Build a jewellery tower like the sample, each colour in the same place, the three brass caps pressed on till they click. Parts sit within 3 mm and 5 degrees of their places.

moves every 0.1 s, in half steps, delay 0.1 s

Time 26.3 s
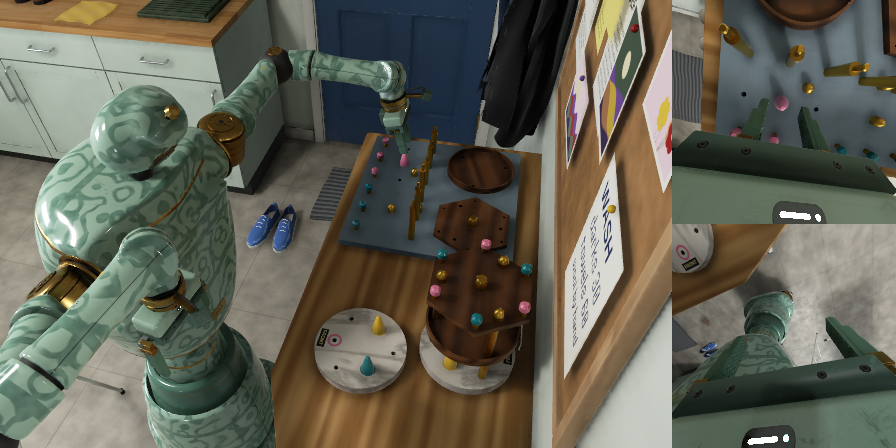C546 R426693375501600500459501409110e387647314 L536733553525597492473499404042e451675570

hold
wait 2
L500498498
hold
hold
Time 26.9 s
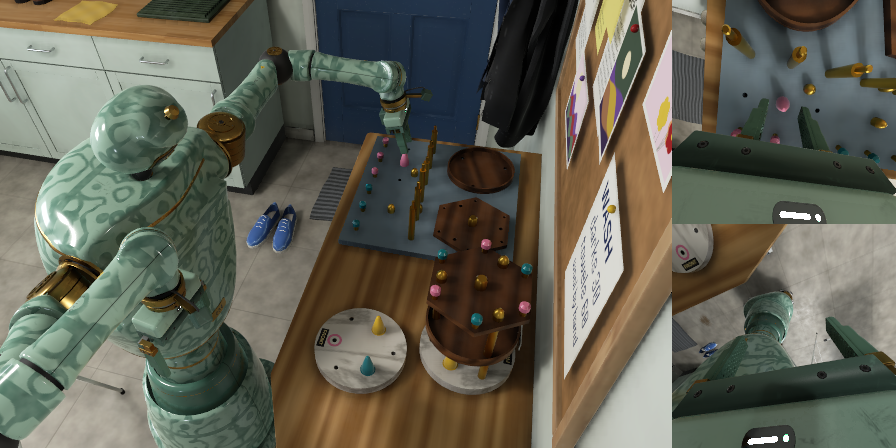C546 R426693375501600500459501409110e387647314 L536733553525596493473500404042e451675570

hold
L500510498
L500524498
L500546498
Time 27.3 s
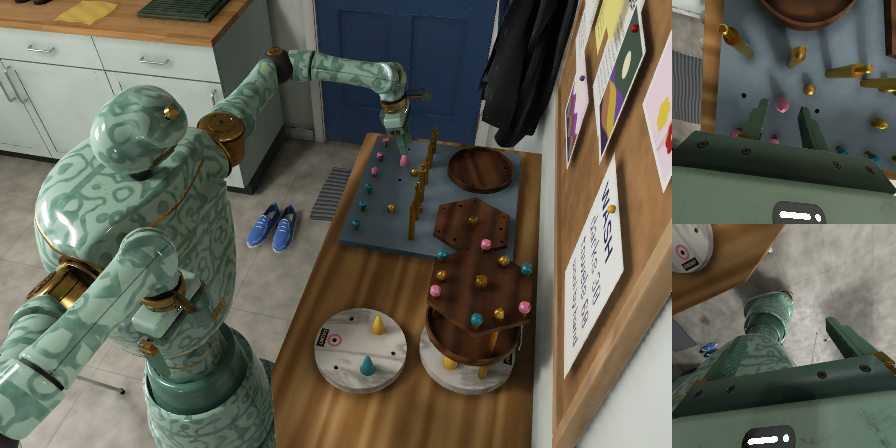C546 R426693375501600500459501409110e387647314 L536735552525596493473500404042e451676570

L498560500
L498554500
L498538500
L498518500
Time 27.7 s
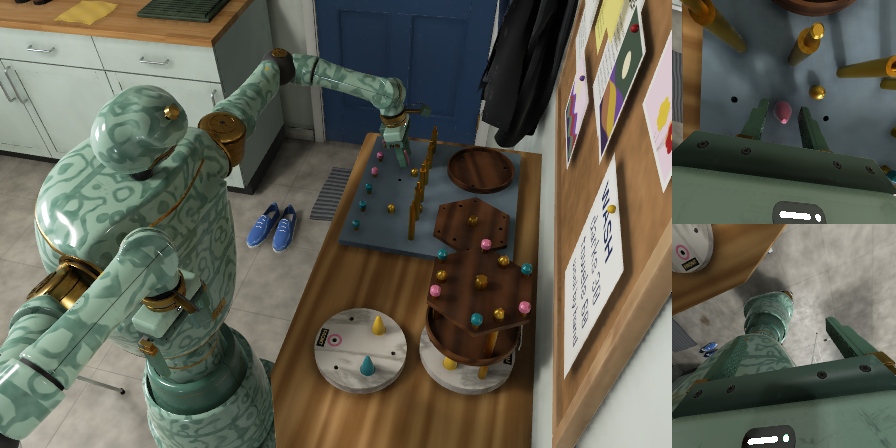C546 R426693375501600500459501409110e387647314 L536746552525596493473500404042e453676570

hold
hold
L500498500500500500460
L500498500500500500460
L500500498500500500466
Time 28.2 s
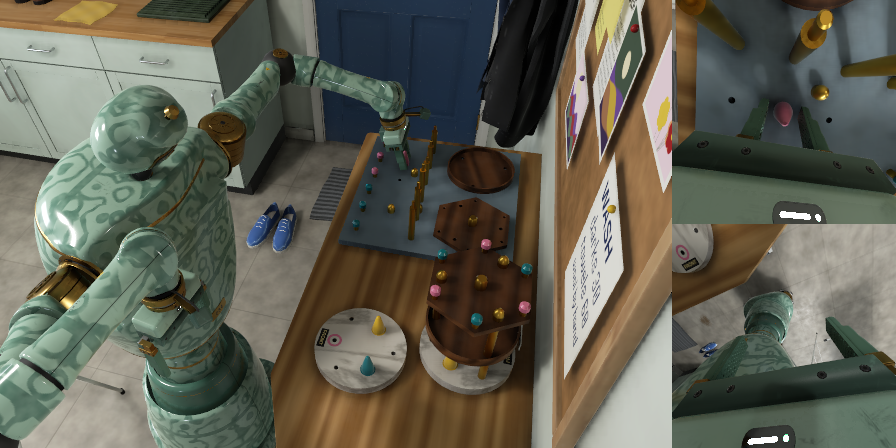C546 R426693375501600500459501409110e387647314 L536747552525596493473500404034e453676569

hold
L500496498
L500486500
L500472498
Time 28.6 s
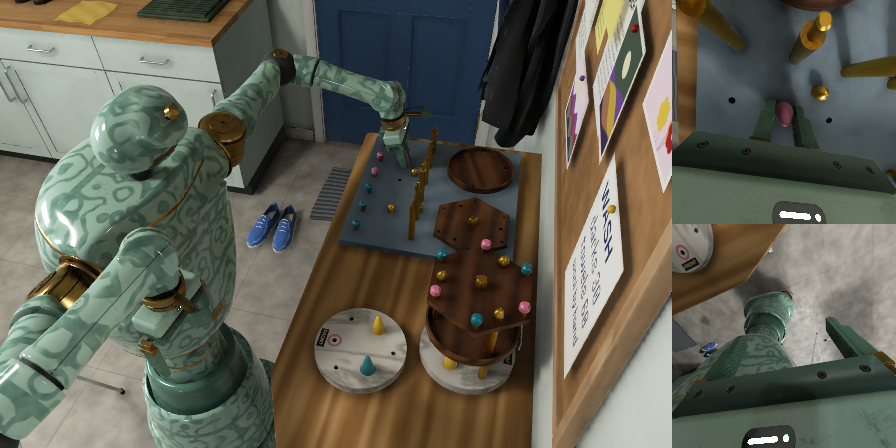C546 R426693375501600500459500409110e387647314 L536746552525597493473500404025e453676569

L495468490
L490470479500504500500
L481474454500506500500
L473476426500506500500
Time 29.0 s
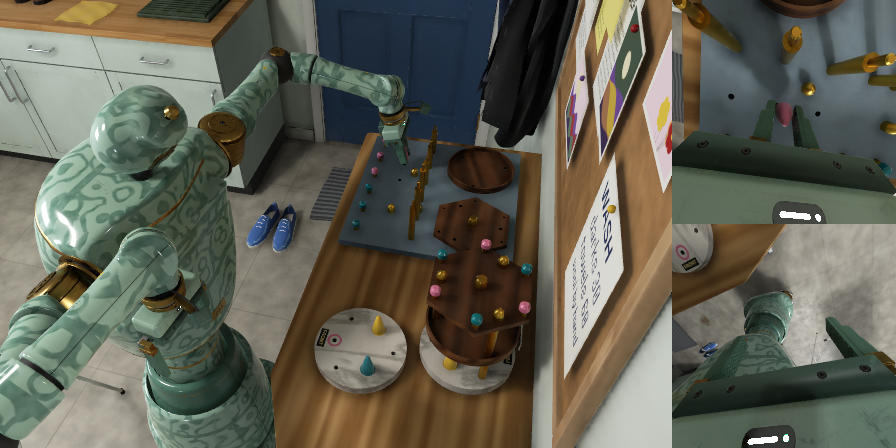C546 R426693375501600500459500409110e387647314 L534739547525596492471500404025e451675570

L465478409500506502500
L464480401500506502500
L466482397498508500500e514510497
L466484395498508500500
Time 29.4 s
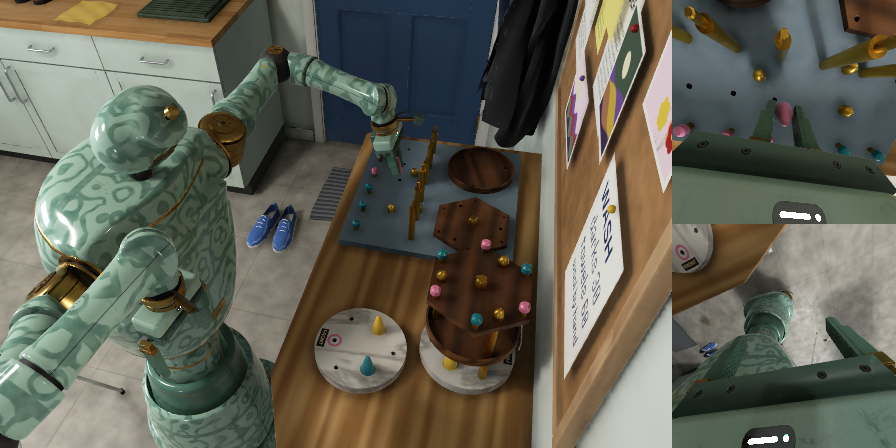C546 R426693375501600500459500409110e387647314 L527735527525597491467500406025e452675570

L468486395500508500500
L470492392500506500500
L474496392498506500500
L476500392498508500500
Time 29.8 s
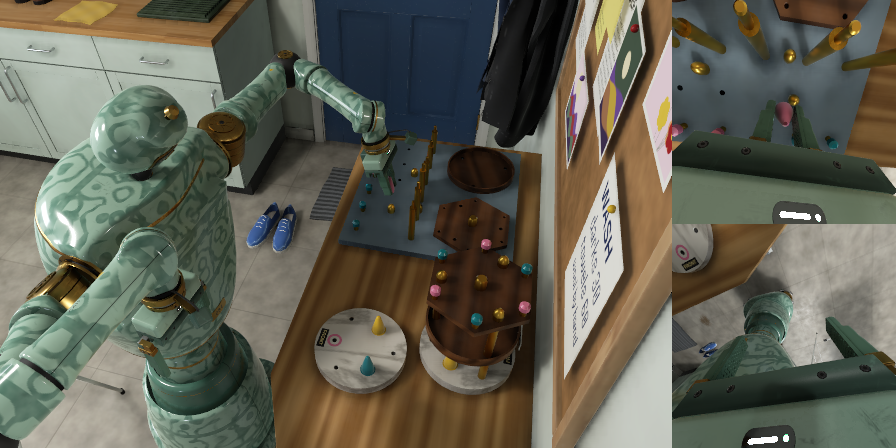C546 R426693375501600500459500409110e387647314 L521733507525596491463500407025e458677567

L474504392500508500500
L472506392500508500500
L470508394498506500500
L466506395498506500500
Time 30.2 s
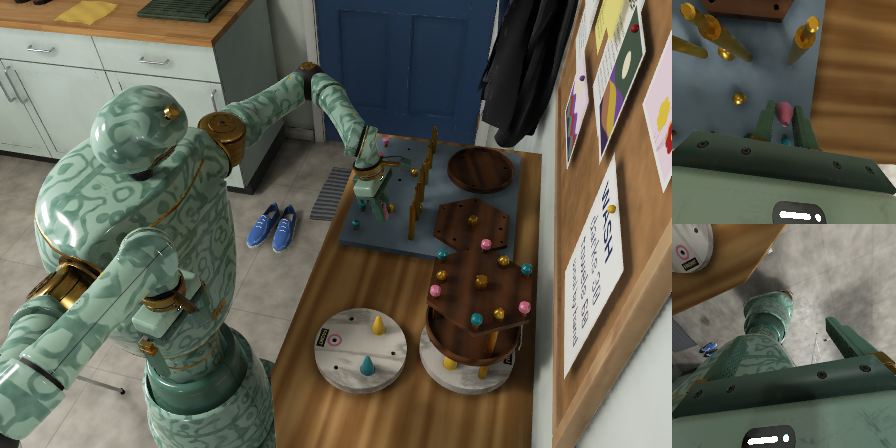C546 R426693375501600500459500409110e387647314 L515735482524597489457500410025e476682556

L462506395500508500500e572512431
L462504395500508500500e571510419
L462502395498506500500e566510411
L460502395498506502500
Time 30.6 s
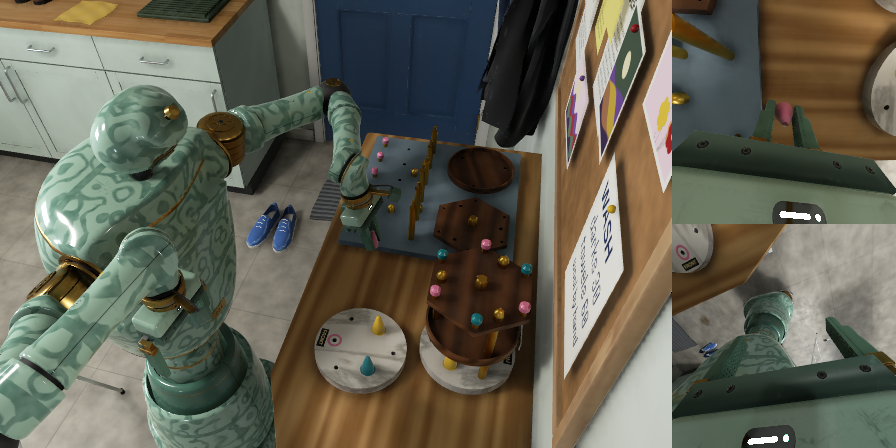C546 R426693375501600500459500409110e387647314 L507736460523597488453501412025e491685539

L460502395498508500500
L458502398500508500500
L458502398500506500500
L458502398498506500500
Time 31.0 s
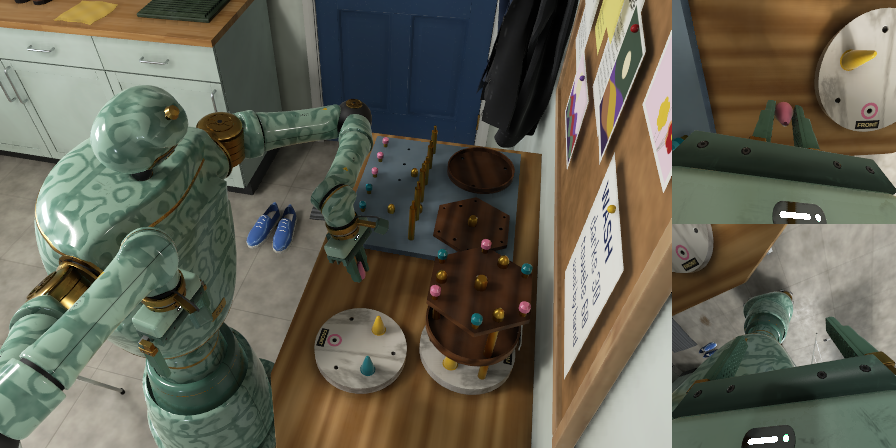C546 R426693375501600500459500409110e387647314 L498737439522597488449501414025e501686516

L460504397498508500500
L460504397498508500500
L463504403498508500500e502508397
L466506413498506500500e495512408
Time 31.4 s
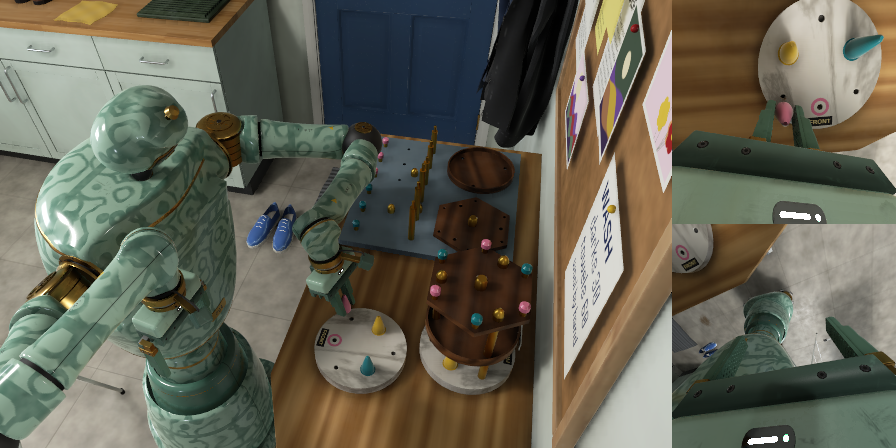C546 R426693375501600500459500409110e388647314 L490738417522597486444501417025e504686493

L476508436498506500500
L484506457
L492504481
hold
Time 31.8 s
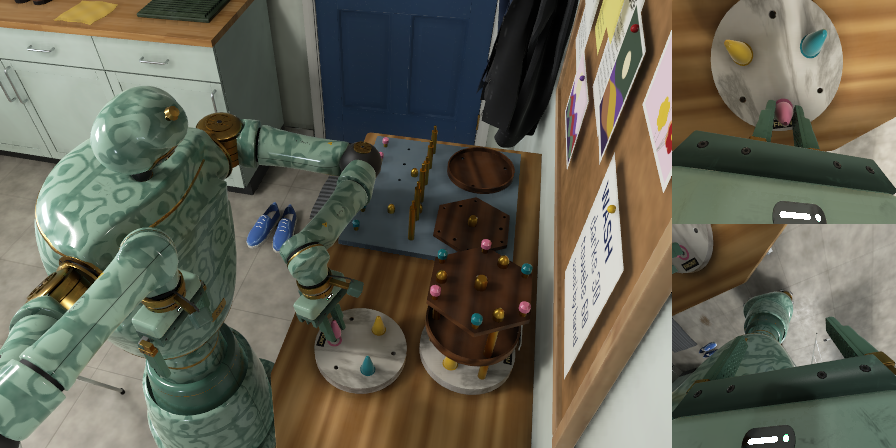C546 R426693375501600500459500409110e387647314 L486739407521597485442500419025e502688482

hold
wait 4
L500498502
hold
hold
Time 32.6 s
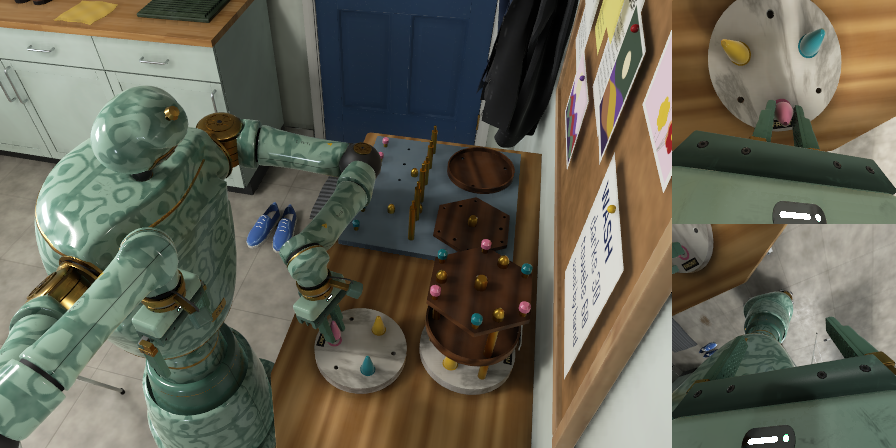C546 R426693375501600500459501409110e387647314 L486739408521597485442500419025e503688482

hold
L498508502
L496516504502502502500
L496520504
L498518502
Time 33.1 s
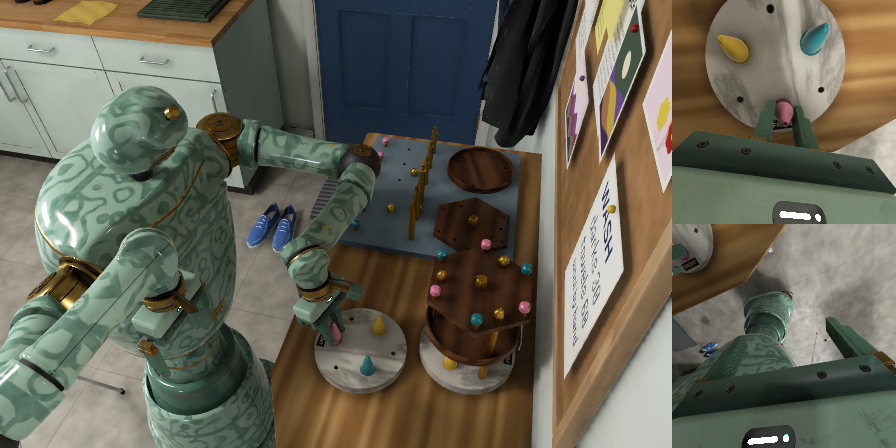C546 R426693375501600500459501409110e387647314 L486742408520597486441500419025e502689483

L498516500
L498516500
hold
L498502502
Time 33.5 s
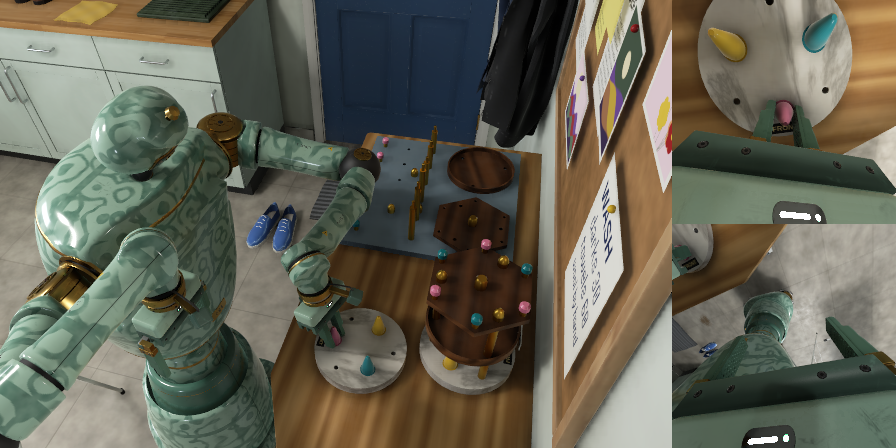C546 R426693375501600500459501409110e387647314 L486745408521597486441501419025e502691483

hold
hold
L498502502500498500518
hold
hold
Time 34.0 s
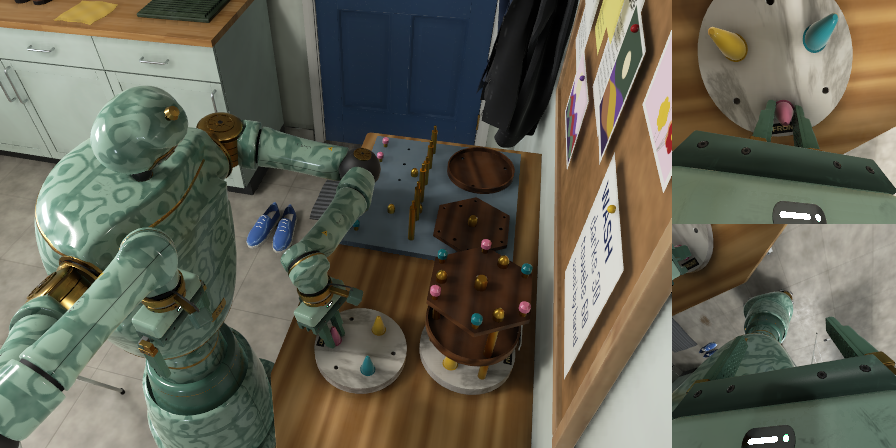C546 R426693375501600500459501409110e387648314 L486745408521597486442501419043e502692483

hold
L500486500
L500464500500498500500
L505436506500494502492
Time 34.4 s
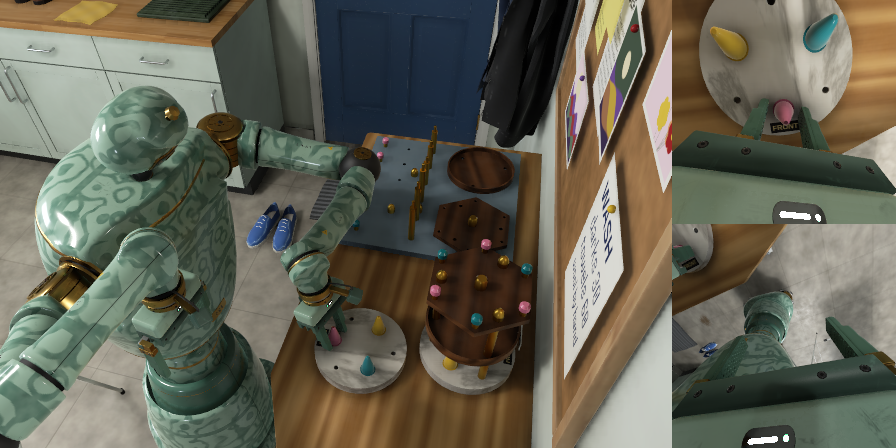C546 R426693375501600500459501409110e387648314 L486743408521597486442500418043e502691483

L510410517500490502500e507434513
L521402534500488502500e507430533
L533414555500486502500e505438556
L545432574502486502500e503452578
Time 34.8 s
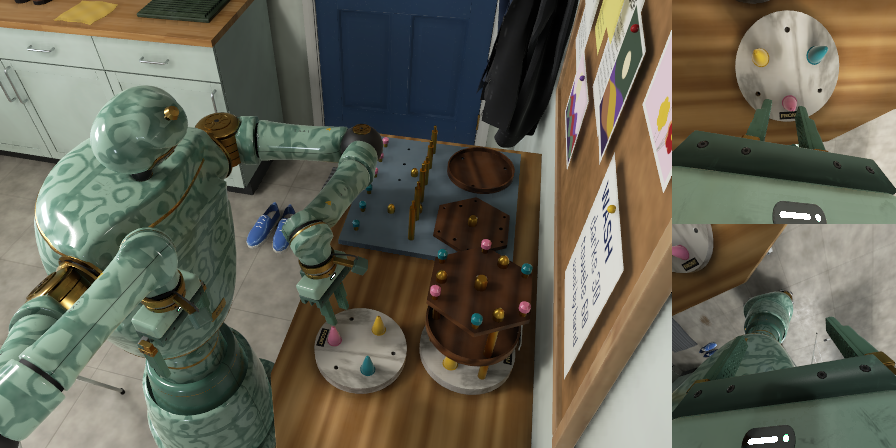C546 R426693375501600500459501409110e387647314 L490724415521597487450500414035e504675490

L552450585502488502500
L555466593502488502500
L556478599502486502500
L556484601502486502500
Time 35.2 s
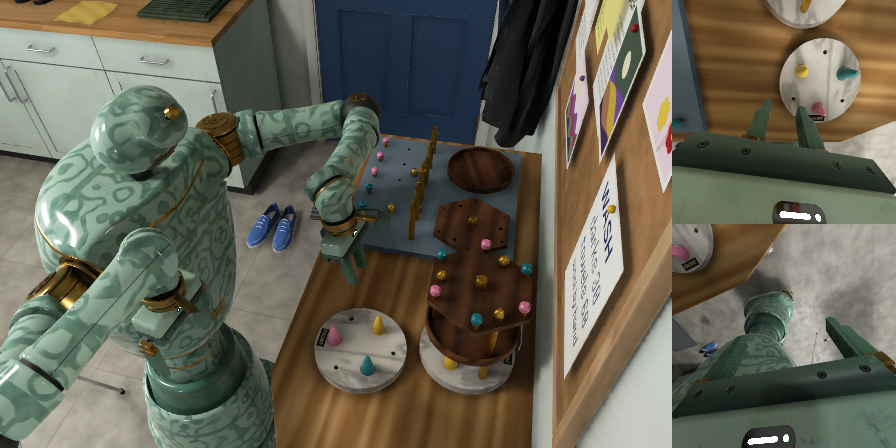C546 R426693375501600500459501409110e387647314 L501715433520597490458499409035e503671510

L556488603500488502500e473510599
L554490603500488502500e469514591
L554490603502486502500
L554490603502486502500
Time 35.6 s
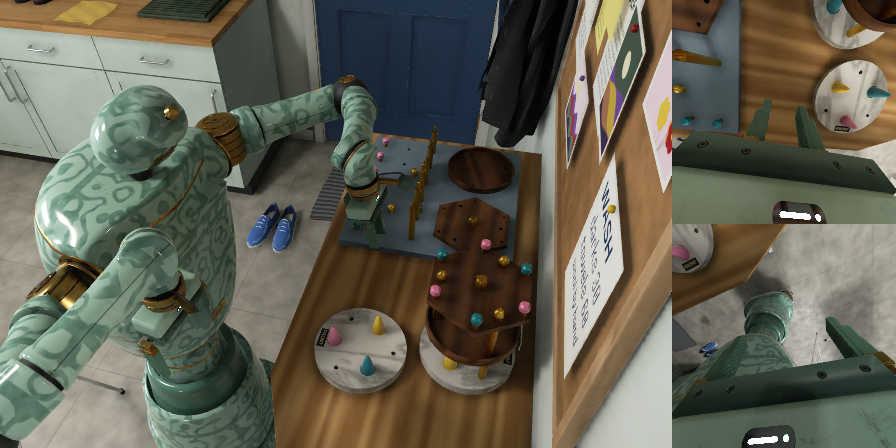C546 R426693375501600500459501409110e387647314 L513713455520598491466499406035e496673530

L552488601502486502500
L550488604502488502500
L550486604502488502500
L550488604502486502500
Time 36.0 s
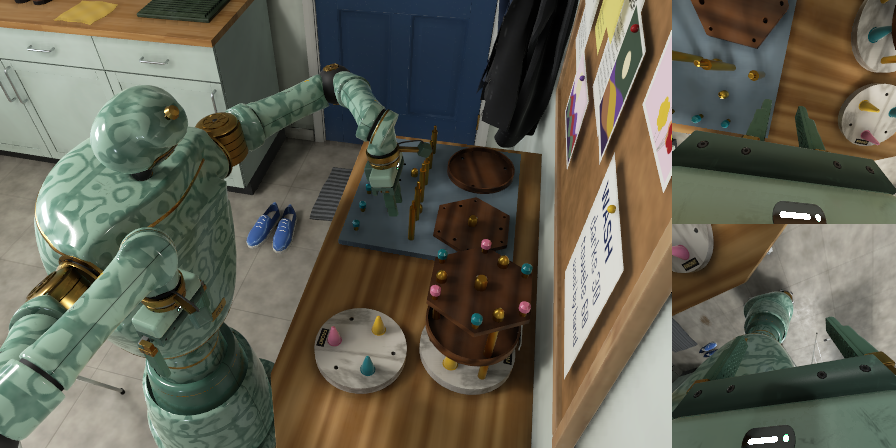C546 R426693375501600500459501409110e387647314 L523711473519598493474499404035e490674541

L548488602502486502500
L546490604502488502500
L544494604502488502500
L544498606502486502500
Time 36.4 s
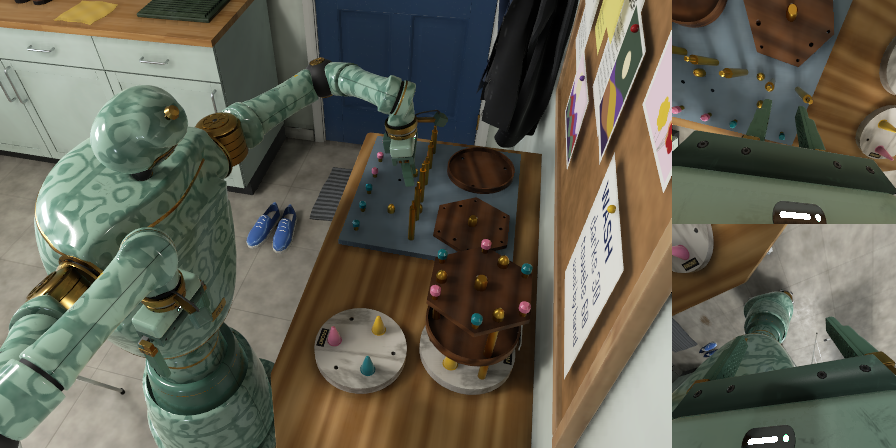C546 R426693375501600500459501409110e387647314 L534709498517598496484499401035e480675553

L542504604502486502500
L540510605500486502500
L538516605500488502500
L536524605502488500500
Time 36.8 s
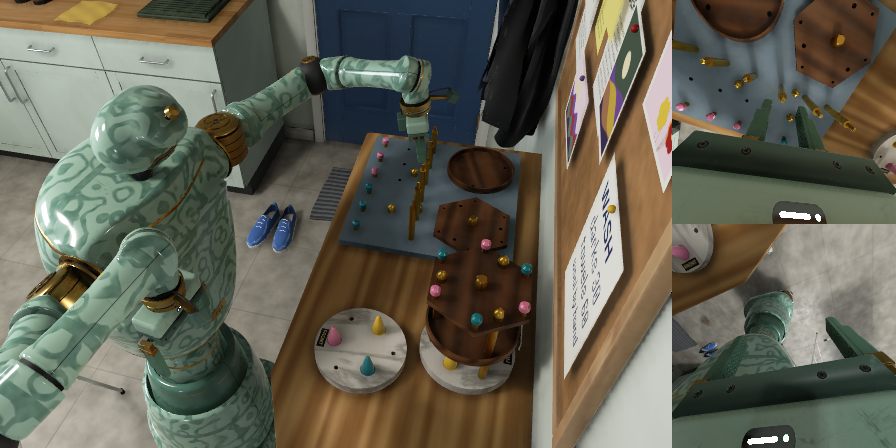C546 R426693375501600500459501409110e387647314 L543711520515599497494498400035e475676557

L534530603502488500500
L532532599502486502500
L529536594502486502500
L523534574502488500500
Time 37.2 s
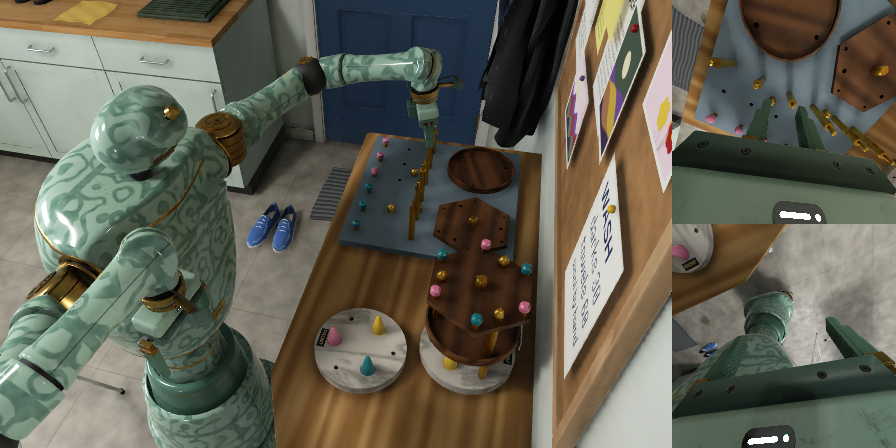C546 R426693375501600500459501409110e387647314 L550717541514599499503499400035e473677558

L517528553502492500500
L511516527502494500500
L503508510
hold
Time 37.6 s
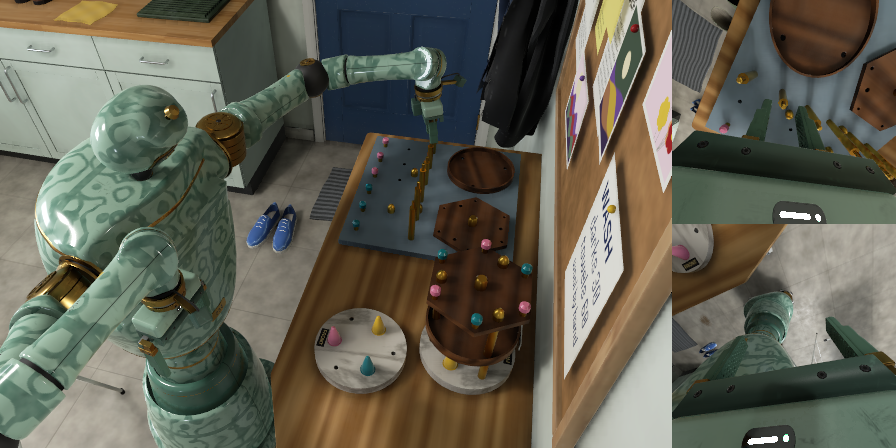C546 R426693375501600500459501409110e387647314 L552722548514599501508500400035e474678558

hold
L500498498
L502504498
L502514496
L500532498
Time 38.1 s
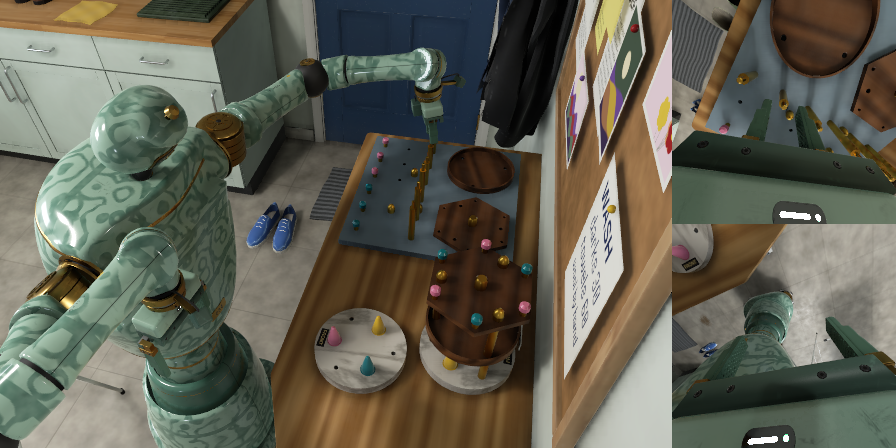C546 R426693375501600500459501409110e387647314 L553722548514599501508500400035e474678558

L500550498
L500554500
L500542500
L498524500
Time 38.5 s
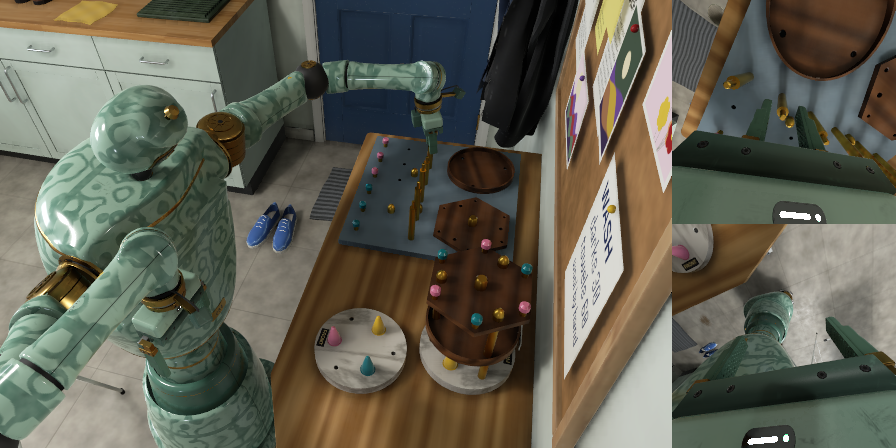C546 R426693375501600500459501409110e387647314 L553732548514599501508500400035e474680558

L498510500
hold
hold
L498498500500500498466
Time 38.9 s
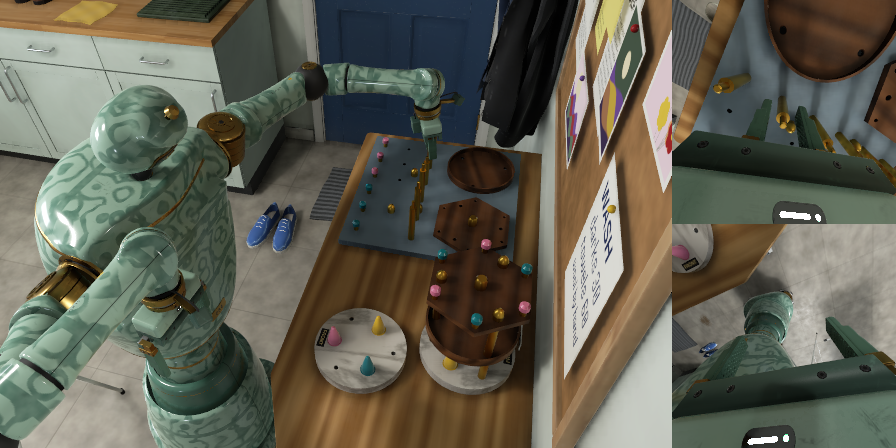C546 R426693375501600500459501409110e387647314 L553735548514599501508500400035e473681558

hold
hold
hold
L500492500
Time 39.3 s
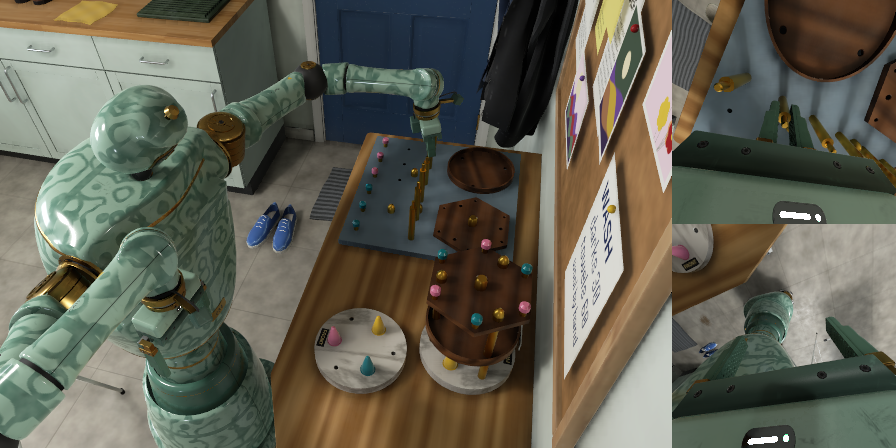C546 R426693375501600500459501409110e387647314 L553735548515599501508500400015e473680559

L500478500
L502468496
L505466487500502500500
L511468465
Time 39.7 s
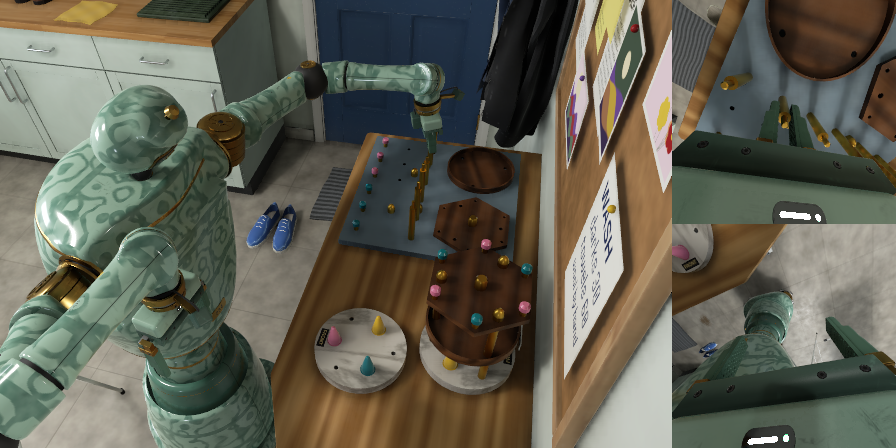C546 R426693375501600500459500409110e387647314 L553729547515599501507500400015e474680558

L518472434500502500500
L519474408500504500500
L514478396e539490466
L505480389500504500500
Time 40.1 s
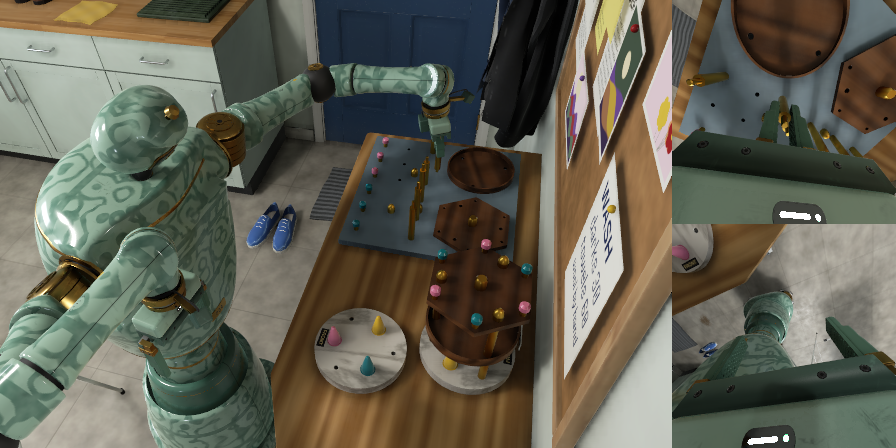C546 R426693375501600500459500409110e387647314 L556724533515599501505500400015e479680554

L499480388
L491482388498504500500
L483484389
L476486392500504500500
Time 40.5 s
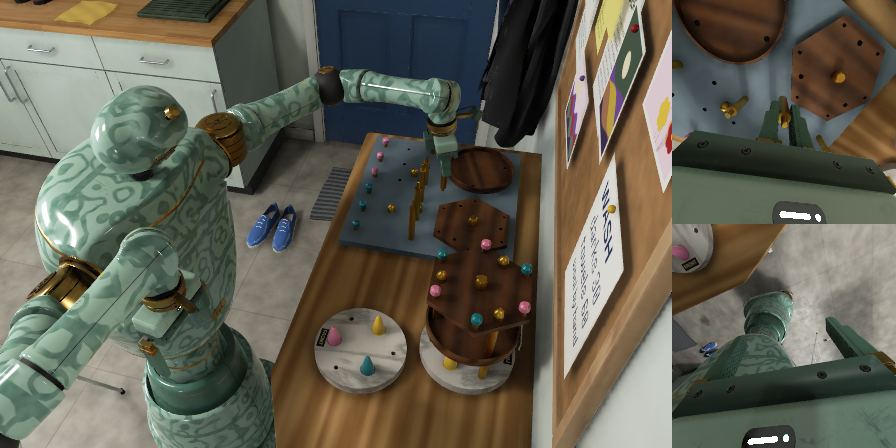C546 R426693375501600500459500409110e387647314 L556721509515599500503500400015e486678547

L470484392
L464482395500504502500
L458482398
L454480398498504500500
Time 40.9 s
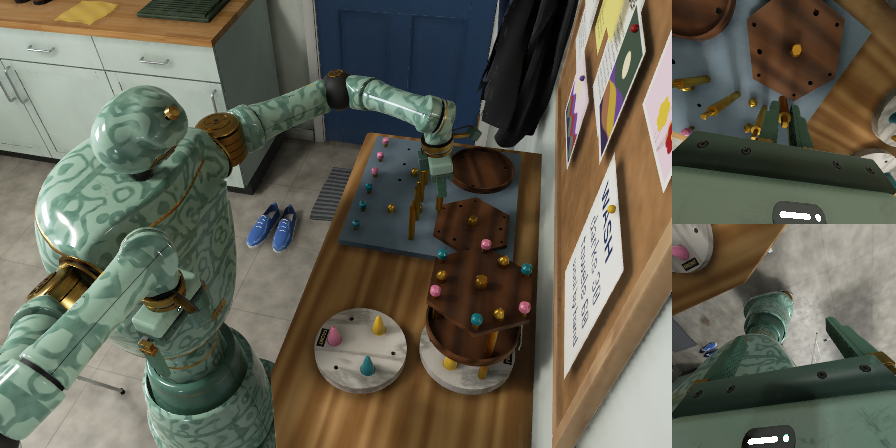C546 R426693375501600500459500409110e387647314 L548717484514599501501500400015e493675537

L448478402498504500500
L445476405
L441476407500504500500
L439474405
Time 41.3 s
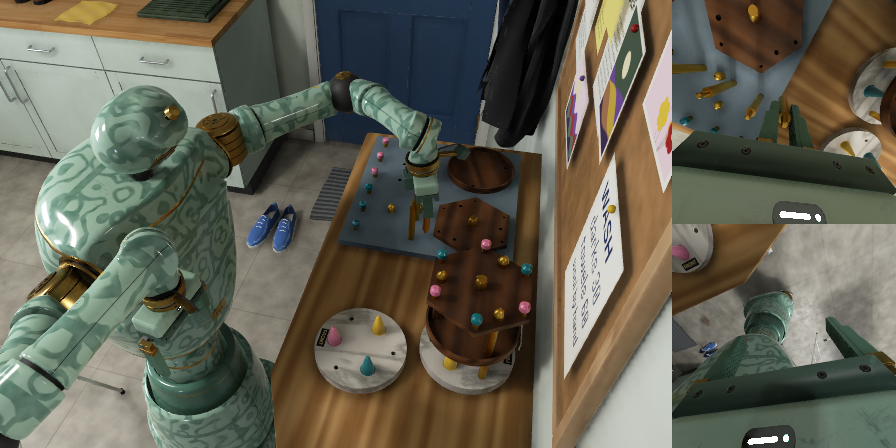C546 R426693375501600500459500409110e387647314 L536713464515599500498500400015e497671528

L439474407498504500500
L439474407498504502500
L441478407500504502500
L446482403500504500500
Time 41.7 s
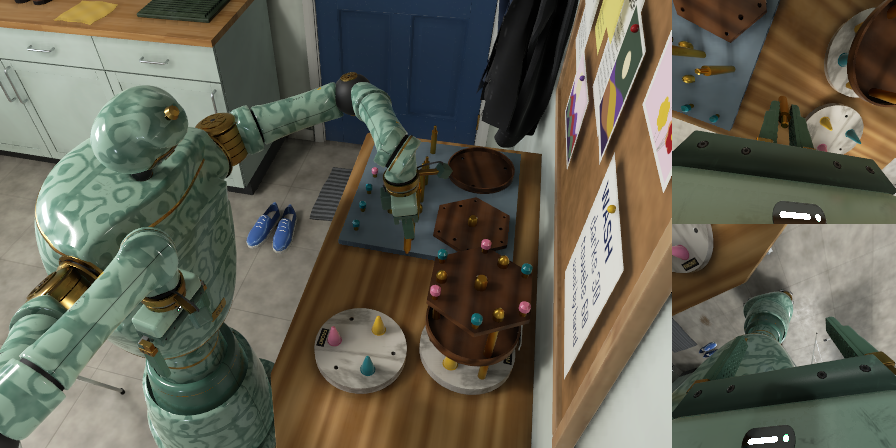C546 R426693375501600500459500409110e387647314 L524708444514599500496500400015e501665514

L454490398
L464502395498502500500
L474516394498504500500
L486532397498504500500e502526399
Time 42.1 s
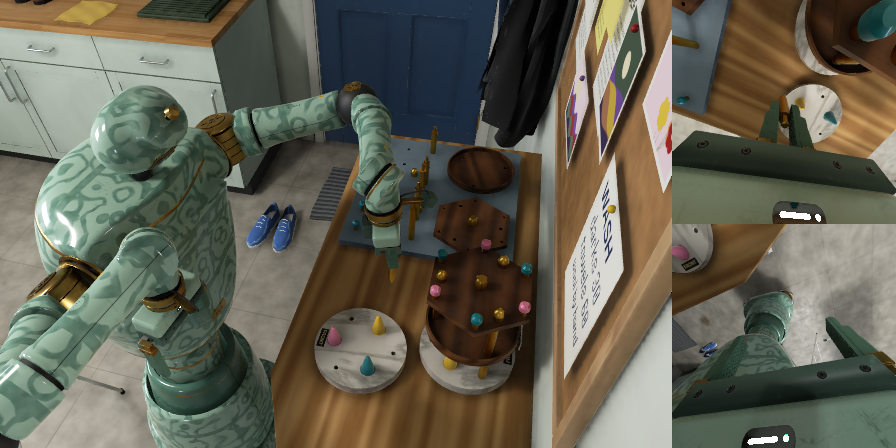C546 R426693375501600500459500409110e388647314 L516708422514599500494501400015e502661494

L495548402498504500500
L502560411
L507568425500504498500
L507564447
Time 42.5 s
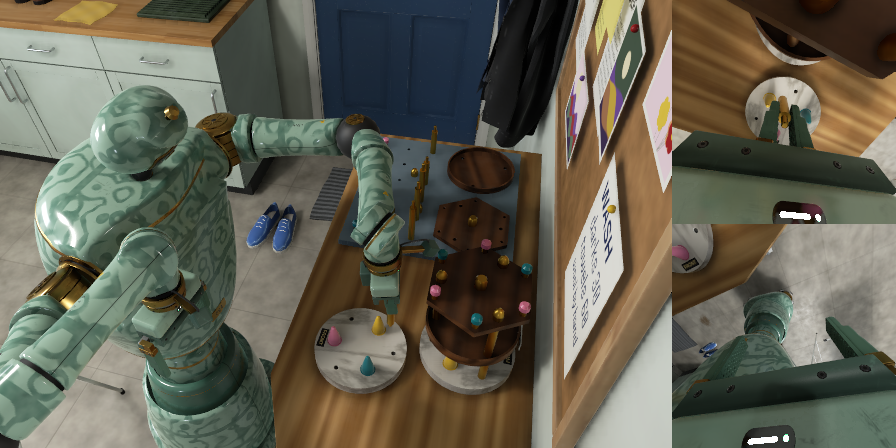C546 R426693375501600500459500409110e387647314 L515720403514599500491501400015e501670475

L505552471498502500500
L503532490498502500500
L502514500
hold
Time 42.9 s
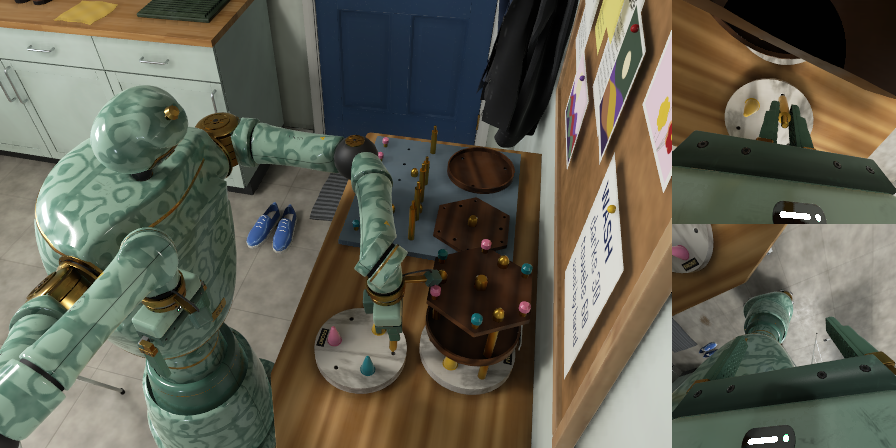C546 R426693375501600500459500409110e387647314 L516727399514599499490500400015e500675472

hold
L500506502500500498500
L502514502498500498500
L500518502
L500518502
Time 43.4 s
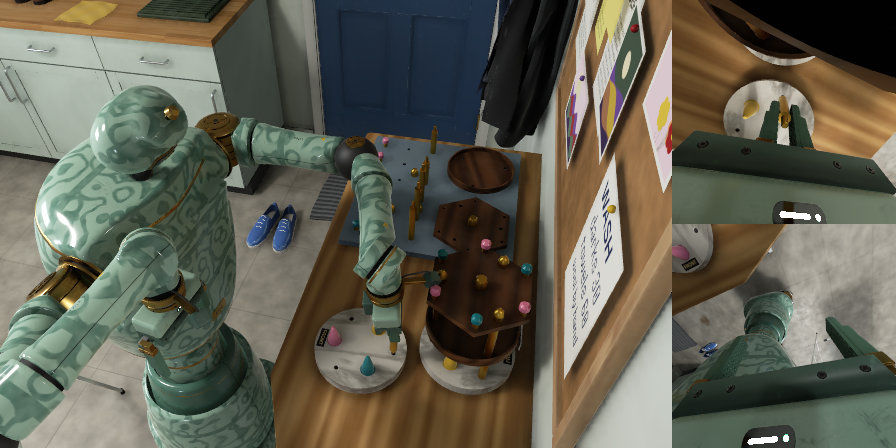C546 R426693375501600500459501409110e387647314 L516730399515599498490500401015e501677472

L500516502
L500514500
L500508500
hold
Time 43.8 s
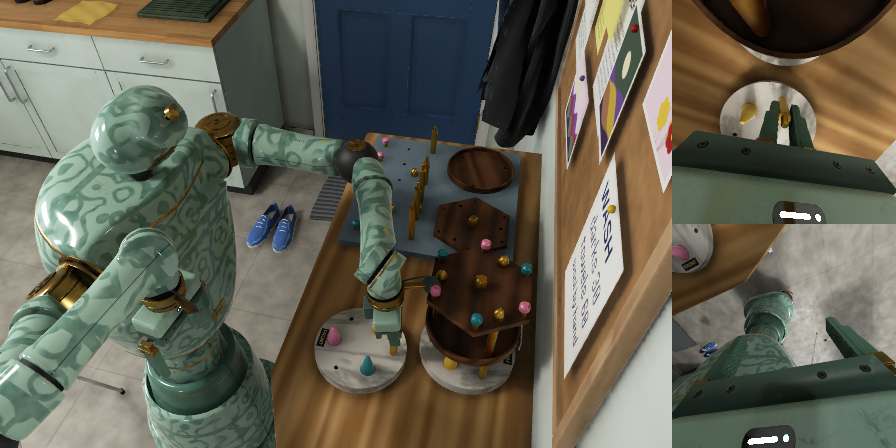C546 R426693375501600500459501409110e387647314 L516733399514599498490499401015e501678472

hold
L498502502500500500520
hold
L500500500
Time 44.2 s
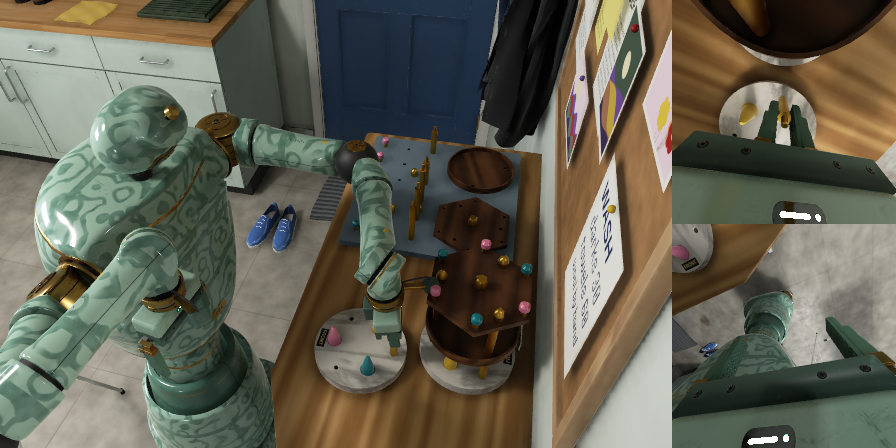C546 R426693375501600500459501409110e387647314 L516733400515599498490500401035e501679473

hold
L498486500
L498464502
L499436506500500502500
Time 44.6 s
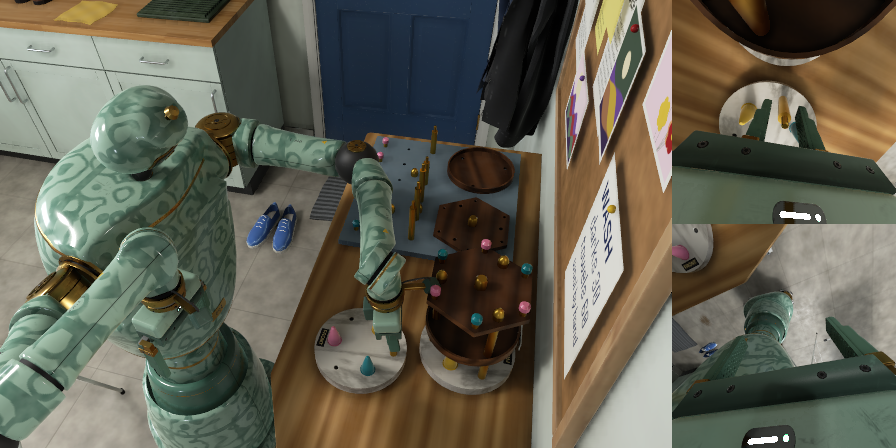C546 R426693375501600500459501409110e387647314 L516731399515599498490500401035e501677473

L498412516
L499402534500500502500
L503408556500500504500
L509424577
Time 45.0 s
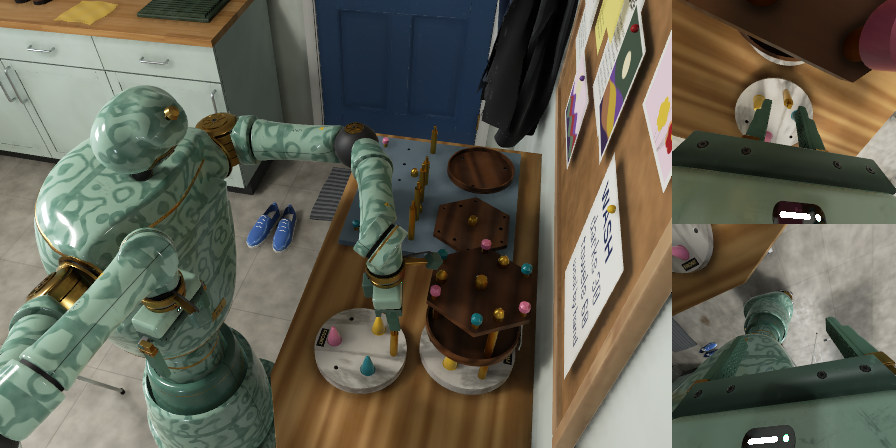C546 R426693375501600500459501409110e387647314 L516714404513599498490499401035e501665479

L515444593e508472582
L520464603502500504500e505488594
L526478608e503500592
L533488609502500504500e497504595
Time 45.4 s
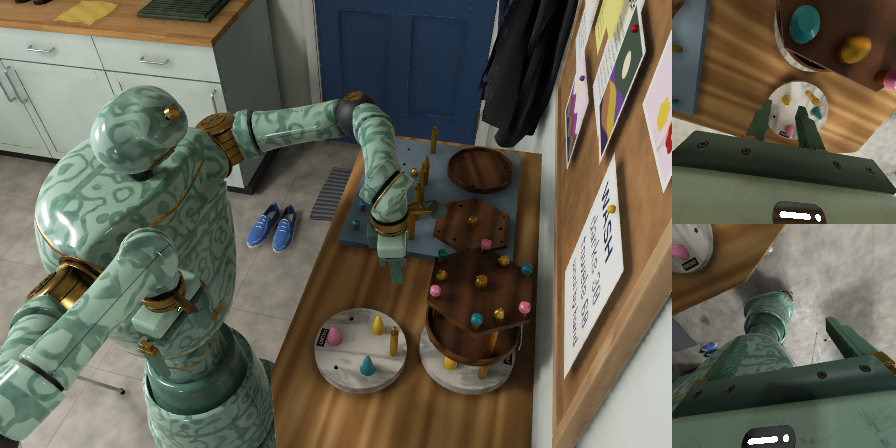C546 R426693375501600500459501409110e387647314 L520703424511599498490499401035e502661498

L537500609e493512593
L542504606500500504500
L544508606
L546510604502500504500
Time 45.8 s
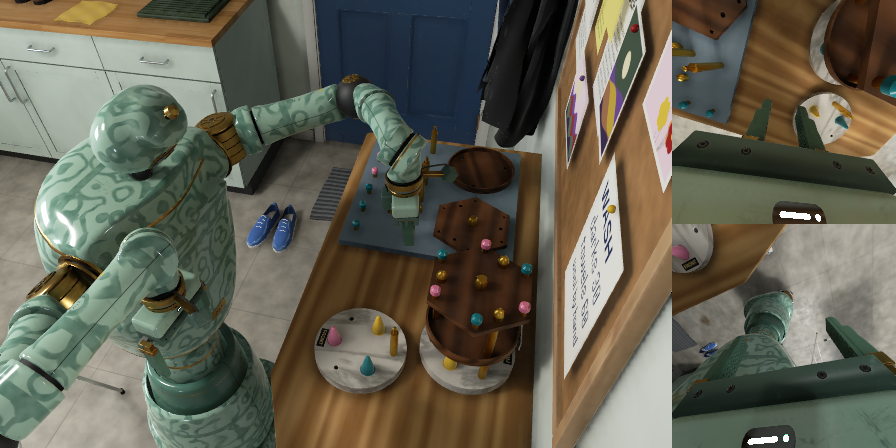C546 R426693375501600500459501409110e387647314 L528702446509600498490499401035e500664516

L548512602
L550512602502500504500
L550514602
L548516600500500502500
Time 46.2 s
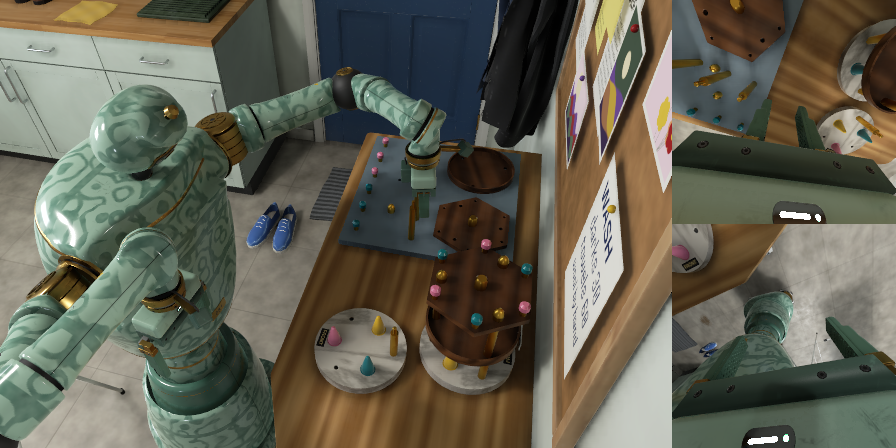C546 R426693375501600500459501409110e387647314 L538705467506600499489499401035e496668529

L546516600500498502500
L542516602502498504500
L538518603
L530522606502500502500
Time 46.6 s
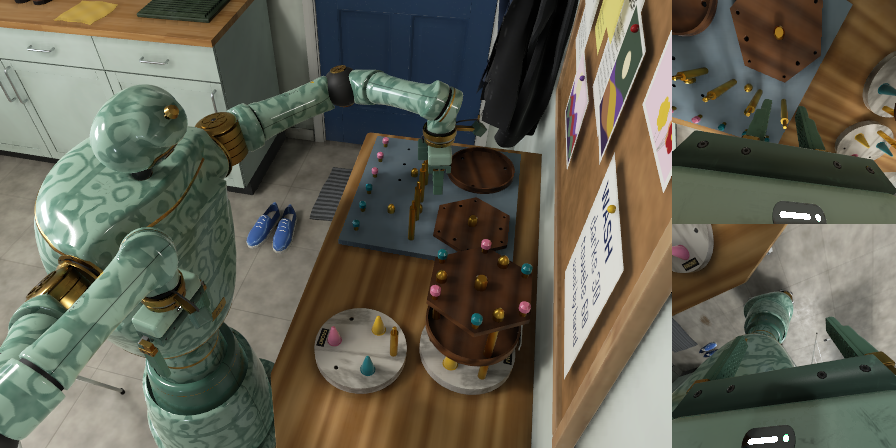C546 R426693375501600500459501409110e387647314 L548709489504600499490499400035e493672537

L522522606500500502500
L512524607500500502500
L500528606500500502500
L488532604502500502500
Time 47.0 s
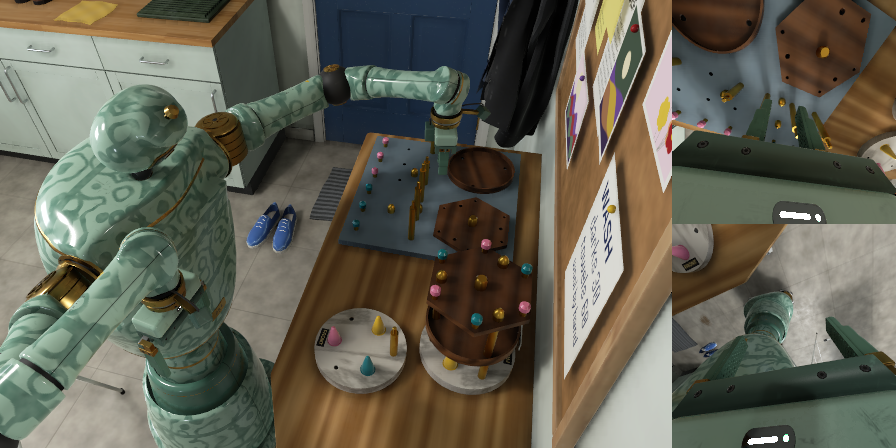C546 R426693375501600500459501409110e387647314 L552714511502600499490499401035e487675545

L477532595502500502500
L475528575
L479522552500500502500
L486514525
